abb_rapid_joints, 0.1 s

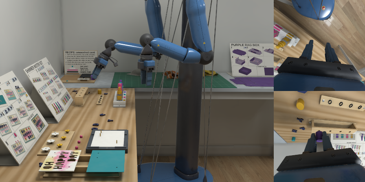R joints 15 -21 121 5 -71 -9, 409 -289 129, 50 -6 -87, 11 99 0, 23. L joints -22 -22 133 0 -111 26, 270 137 159, 0 0 -100, -6 100 0, 40. Torso joints 788. Base. Camera 1121 1676 536, -45 -86 -23, -89 46 1
T_ROB_R: MoveAbsJ [15.5,-20.6,121.3,4.6,-70.9,-9.4], vmax, fine, tool0;
T_ROB_R: g_MoveTo 22.9;
T_ROB_L: MoveAbsJ [-22.3,-22.4,133.5,0.1,-110.9,25.9], vmax, fine, tool0;
T_ROB_L: g_MoveTo 40.0;
Set_torso [787.9];
Set_base [0.0,0.0,0.0];

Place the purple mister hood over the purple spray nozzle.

T_ROB_R: MoveAbsJ [12.1,-28.8,127.8,3.0,-69.1,-6.0], vmax, fine, tool0;
T_ROB_R: g_MoveTo 12.0;
T_ROB_L: MoveAbsJ [-21.8,-22.6,133.6,-0.2,-110.9,25.3], vmax, fine, tool0;
Set_base [0.1,0.1,0.0];
